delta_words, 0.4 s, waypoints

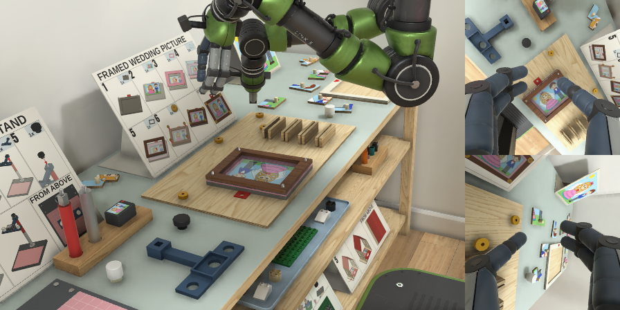R 18 537 1555, 1 48 87, 8 -87 48, 44, tips 0 -30 146, 12 31 147, -12 31 147. L -82 370 1107, -33 94 6, -31 -17 94, 38, tips 0 28 146, 12 -27 147, -12 -27 147. Base. Camera 684, -3 44 90, 100 8 0

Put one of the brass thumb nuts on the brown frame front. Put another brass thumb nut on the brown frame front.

R right 28 down 33 away 3 tipnear 34 cw 7 tipleft 8 close 9t500506499i500494500m500495500 L left 8 down 56 away 80 cw 11 tipright 6 close 23t500489497i500509498m500509498 B500500500
